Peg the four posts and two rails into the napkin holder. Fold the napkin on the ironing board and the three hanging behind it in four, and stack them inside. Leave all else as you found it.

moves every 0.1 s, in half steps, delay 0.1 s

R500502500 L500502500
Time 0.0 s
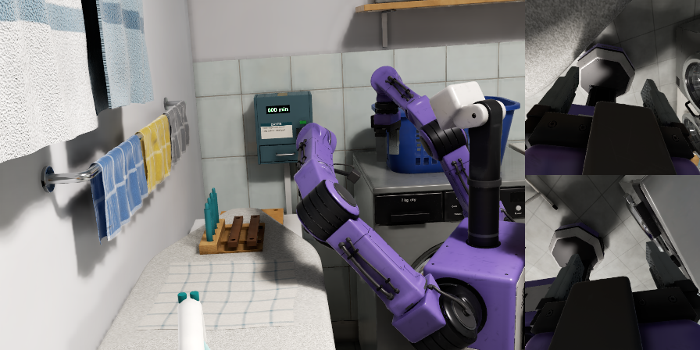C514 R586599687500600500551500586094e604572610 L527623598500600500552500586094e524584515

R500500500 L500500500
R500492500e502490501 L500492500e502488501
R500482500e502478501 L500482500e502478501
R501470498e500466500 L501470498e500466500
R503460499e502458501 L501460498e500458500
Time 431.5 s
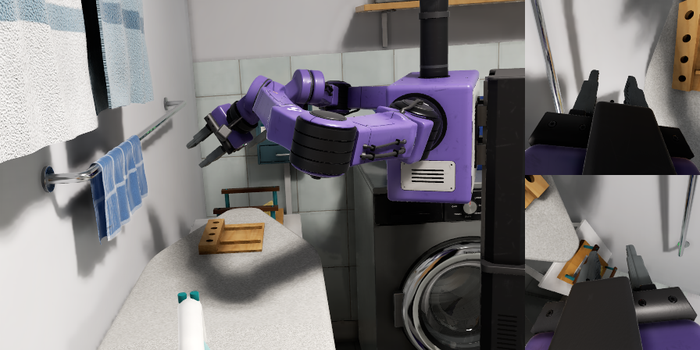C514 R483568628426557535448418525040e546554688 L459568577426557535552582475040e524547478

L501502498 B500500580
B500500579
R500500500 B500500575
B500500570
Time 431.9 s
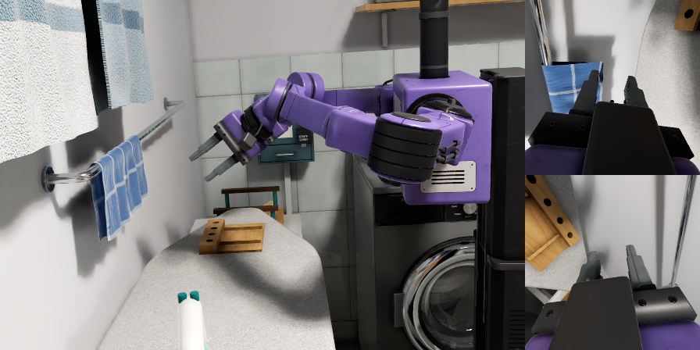C514 R477568598420557517444418512040e525554671 L466568543420557517556582488040e552547462

B500500563
B500500554
L499500504 B500500544
R499502504 B500500533
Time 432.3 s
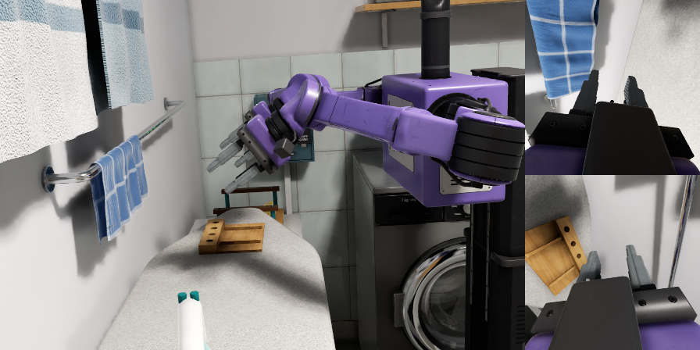C514 R477567573418557502443418501040e510553654 L477568518418557502557582499040e576547454

B500500521
B500500509
R501502504 L499502504
hold
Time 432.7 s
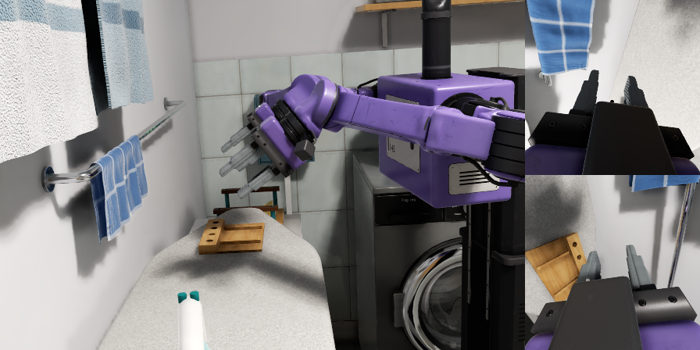C514 R479567565418557496443418497040e506553648 L482567509418557496557582503040e585547453

hold
hold
hold
R492502487500502500500 L490502486500502500500
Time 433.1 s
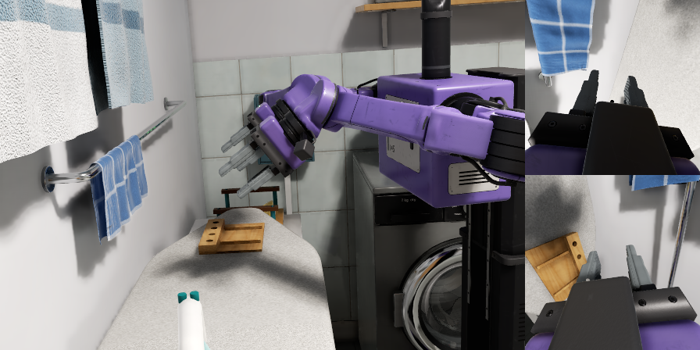C514 R479567565418557496443418497040e506553648 L481567510418557496557582503040e585547453

R485502471500504500500 L476502471499504502500
R473500455501506503500 L459500452501506503500
R467498442501508504500e503498436 L450500442501508504500
R462496440501508504500e506500434 L445498439501508504500
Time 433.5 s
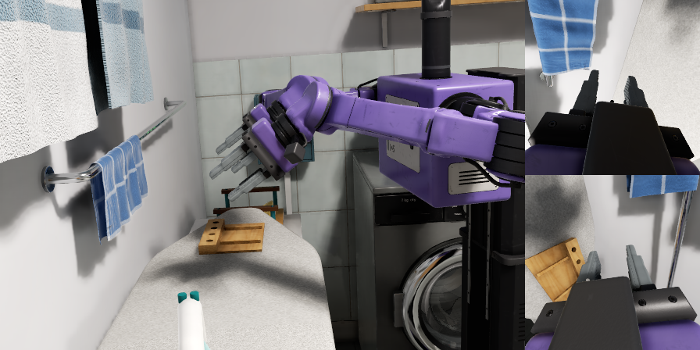C514 R475567560418557499443418499040e506553643 L476567504418557498557582501040e586547452

R461496442499508504500e508502433 L446496443501508504500
R460494450498506506500 L447492450500508506500
R462492457499506508500 L451490460500506506500
R465490467499504508500 L457490466500504506500
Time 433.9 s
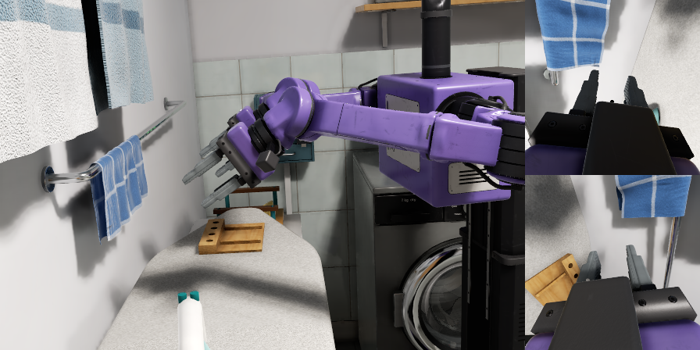C514 R468566549416555503445416502040e507553631 L466566494416554503554584498040e586548452

R469488472500504506500 L462490474500504506500
R477490481500502506500 L471490481500504506500
R482492490 L479492488500502506500
R491496495e502502494
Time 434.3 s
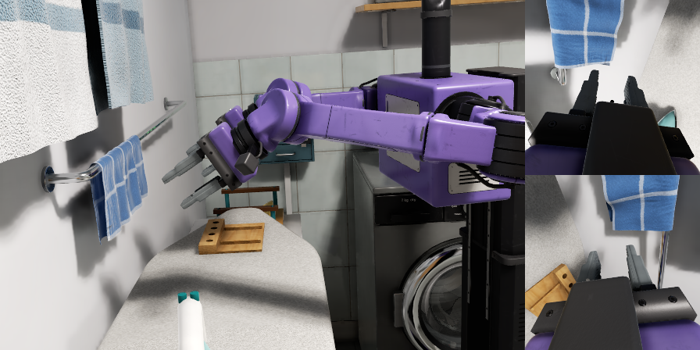C514 R463564545414551505449414503040e509550625 L460564489414551505551586497040e583547453

L496498499
hold
hold
hold
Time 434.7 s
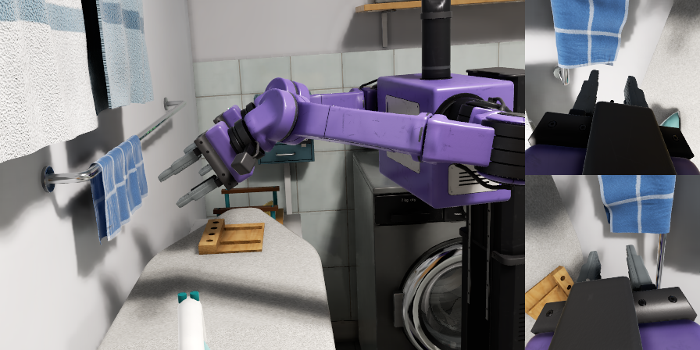C514 R462563544414550505450414503040e509551624 L459563489413550505550587497040e583547453

hold
hold
L502504501
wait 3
R481480500499500502500 L479484499501500509500
R461460497501500504500 L458464498502500520500
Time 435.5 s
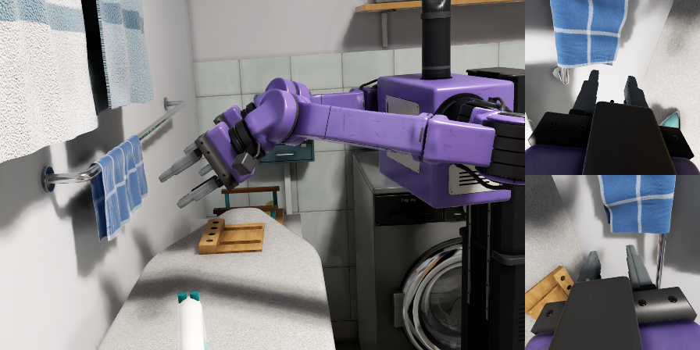C514 R462563544414550505450414503040e509551624 L459563489413550505550587497040e583548453

R446444496500500506500 L444452497502500526500
R446446496500500506500e507472486 L444452497502500526500
R454456497e506480487 L453462496500500523500
R463468498e506484489 L465472498502500520500
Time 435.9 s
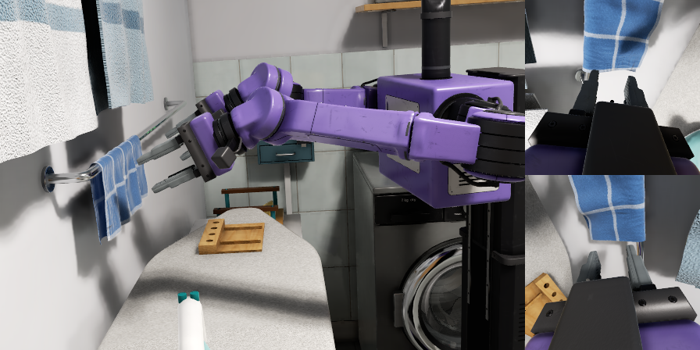C514 R453554543412548505452412503040e510546623 L449555488407536505536593498040e578546454

R466474499501500503500e506484494 L473482499500500517500
R468478500501500504500e505486491 L477482500501500515500
R468478500 L477484500501500515500
R469480498 L477484500501500515500
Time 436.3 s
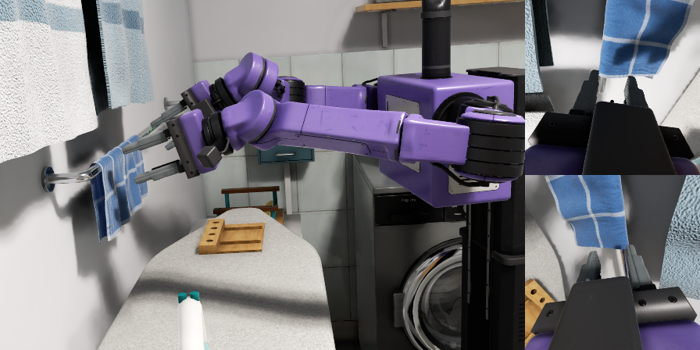C514 R446549543411546506454411503040e511543620 L444551488404526505526596499040e575546455

R479486499
L494498500
L500500500
hold
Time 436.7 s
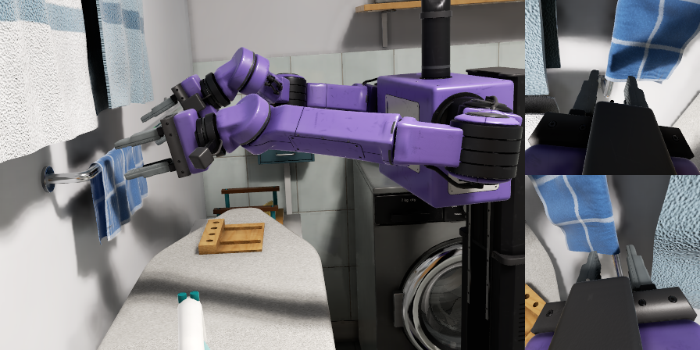C514 R443546543411546506454411503040e512541619 L441549488402521506521598499040e573547456

hold
R497508501501500515500 L498504499500500506500
R496514501503500528500 L496508501502500513500
R496520501503500539500e490522516 L494510500502500518500
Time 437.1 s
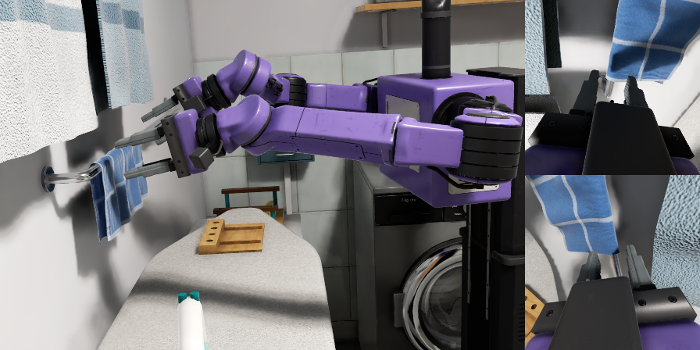C514 R443546543409541506459409502040e512541619 L441549488402519506519598499040e573547456

R496520501503500539500 L494510500502500518500
R497520501501500539500 L494508500500500519500
R496518501502500537500 L493508502500500517500
R485514501502500526500 L487508502500500513500
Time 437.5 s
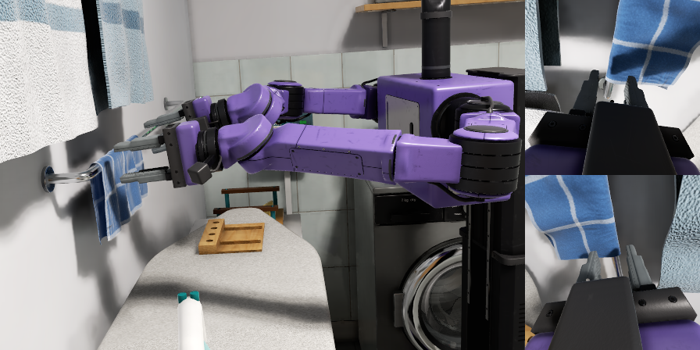C514 R442549543402520506480402501040e510545622 L440550488401509506509600500040e573552455

R472510501 L476506502
R463508504 L470504502
R461508503 L465504503
R461508503 L467502503
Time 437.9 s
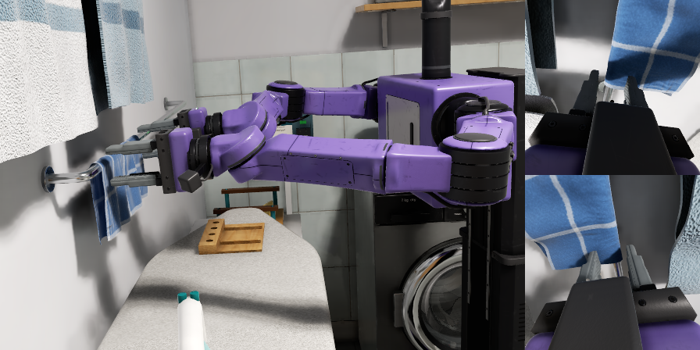C514 R437551543401509507491400500040e510546622 L435551488400503506503600500040e570554457

R463508502500498500500e502502494 L467502503
R463510504e501504496 L467502503
R465510505e501506492 L470504502
R473506503 L478504503
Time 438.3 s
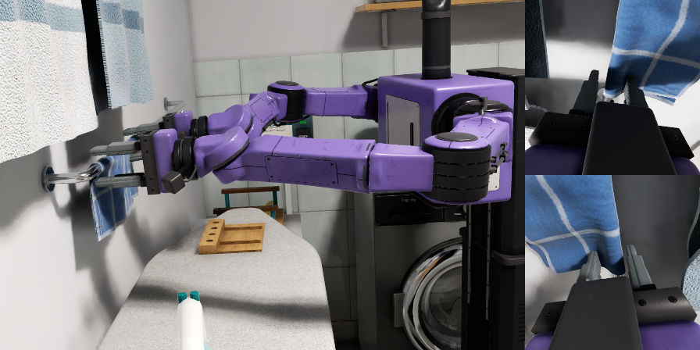C514 R430553544401509506491400500040e511546620 L429551488400503506503600500040e564554459

hold
hold
hold
hold
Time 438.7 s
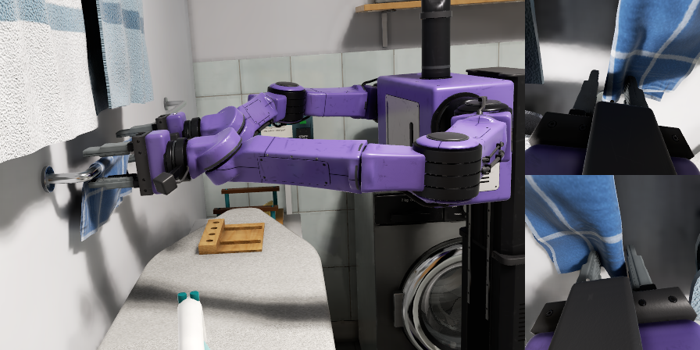C514 R427553544401509506491400500040e511546619 L427551489400503506503600500040e562554460

hold
L500502500
hold
hold
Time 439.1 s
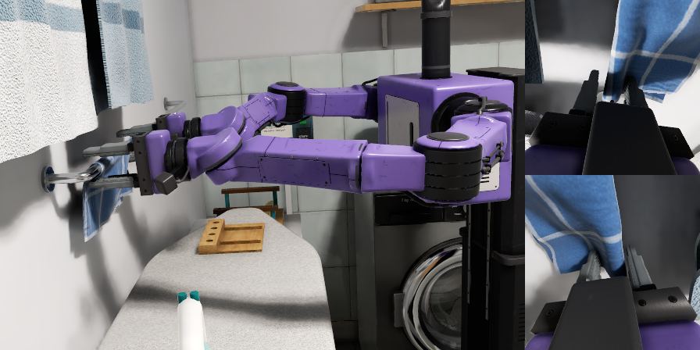C514 R427553544401509506491400500040e511546620 L427551489400503506503600500040e562554460

hold
hold
hold
hold
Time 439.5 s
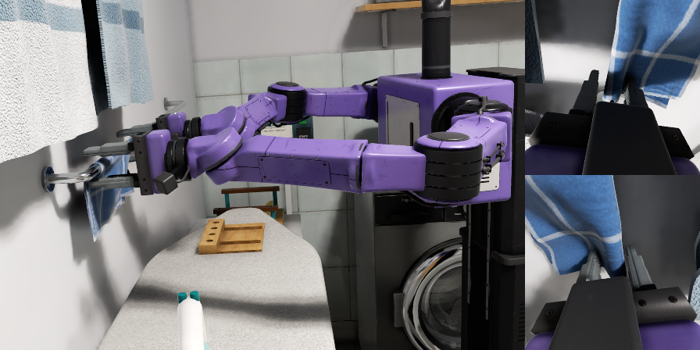C514 R427553544401509506491400500040e511546620 L427551488400503506503600500040e562554460

hold
hold
hold
hold
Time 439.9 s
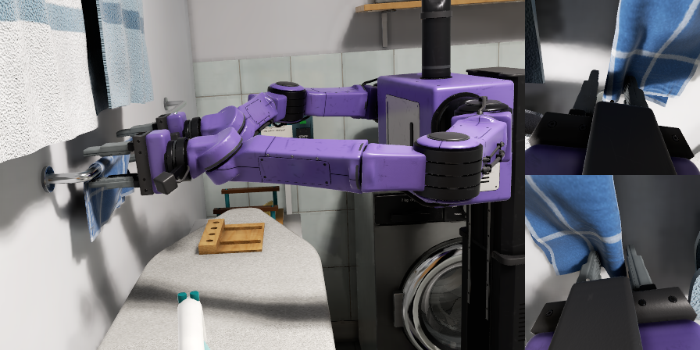C514 R427553544401509506491400500040e511546620 L427551488400503506503600500040e562554460

hold
hold
hold
hold
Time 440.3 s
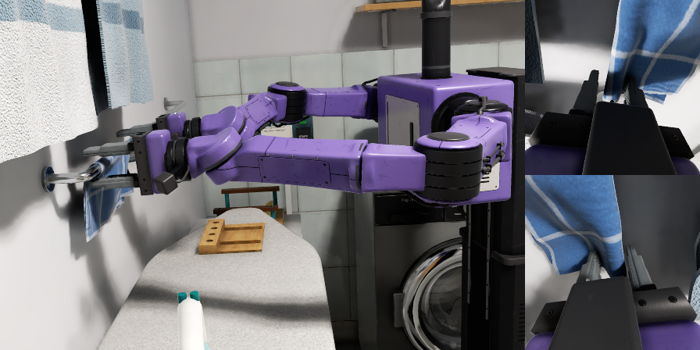C514 R427553544401509506491400500040e511546620 L427551488400503506503600500040e562554460

hold
hold
R502506501
R502508501
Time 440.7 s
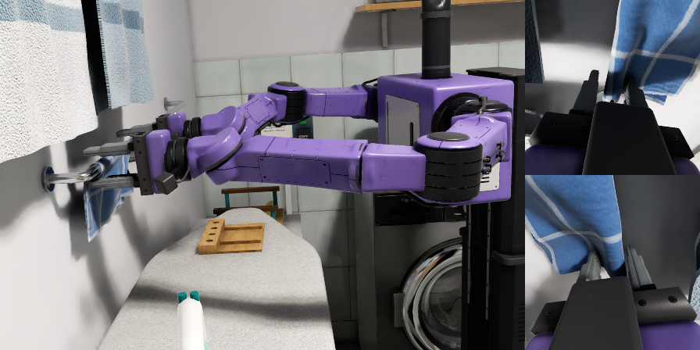C514 R427553544401509506491400500040e511546620 L427551488400503506503600500040e562554460

R500510500
R500510500
R503508499
R506506500500500500497
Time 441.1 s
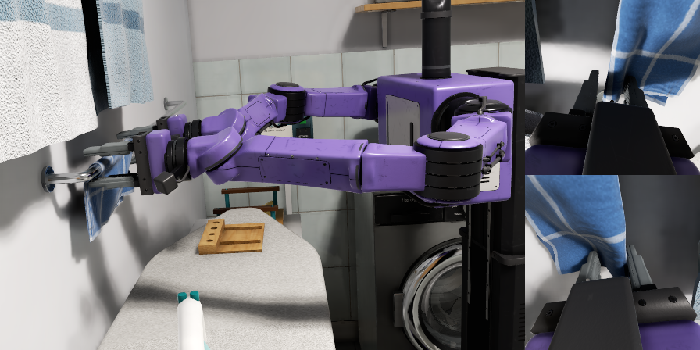C514 R428554544401509506491400500041e511547620 L427551489400503506503600500040e562554460

R506506500500500500509
R506506500
R506504500
R506502500498500499495
